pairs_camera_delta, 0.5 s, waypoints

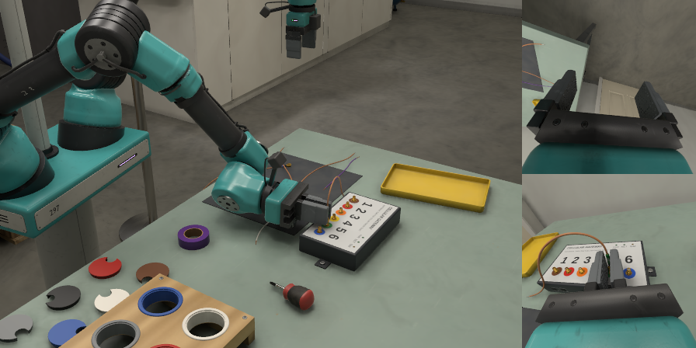R 120 73 1177, 90 23 -36, -43 43 -80, 8. L 110 -340 1660, 2 88 47, 43 -43 79, 94. Camera 684, -2 -88 -47

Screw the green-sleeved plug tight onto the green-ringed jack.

R: position x=+2 y=+0 z=-1 rotation rx=+2.1 ry=+5.1 rz=+5.5 grip=+15 | L: position x=+0 y=+0 z=-1
